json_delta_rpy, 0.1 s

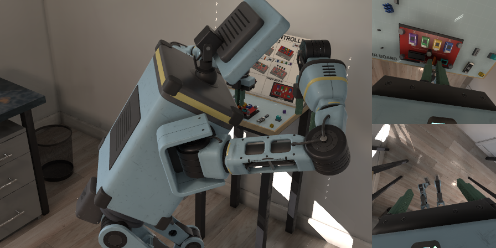R 411 -132 1102, 0 0 -100, 0 -100 0, 110. L 360 464 873, 0 -1 -100, 71 -71 0, 11. Base. Camera -87 -1296 1757, 11 87 -48, 99 -12 0

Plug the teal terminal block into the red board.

{"left": {"position": {"x": 9.1, "y": -5.1, "z": 7.6}, "rotation": {"roll": 0.0, "pitch": 0.1, "yaw": -4.3}}}
